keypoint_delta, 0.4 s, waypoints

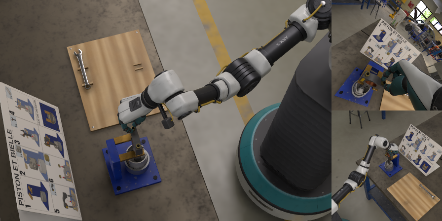R -55 1520 694, 0 100 0, -98 0 -21, 0, tips 7 39 124, 25 54 125, 6 46 70, -10 41 62, -21 41 56. Base. Camera 1751, 3 90 44, 100 -3 0

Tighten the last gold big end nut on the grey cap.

R500501501499499499499499499t509504498i496494497m500500499r500500500l500500499 B500500500
